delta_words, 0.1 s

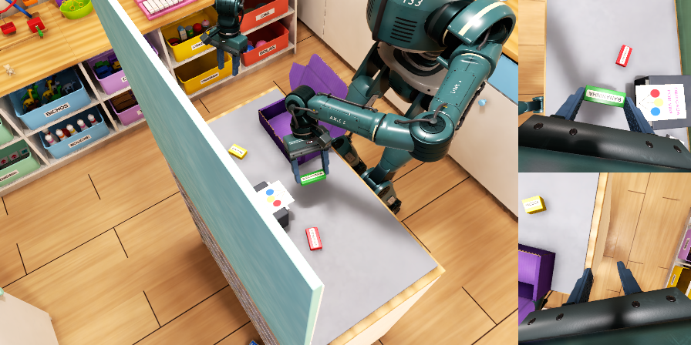R -157 929 976, -12 98 -17, -83 0 56, 44. L 79 939 581, 13 89 -43, -95 -1 -31, 69. Base. Camera 1859, -5 85 53, 100 6 0

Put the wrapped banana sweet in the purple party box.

R right 0 L left 3 away 60 ccw 3 close 10 B500500500
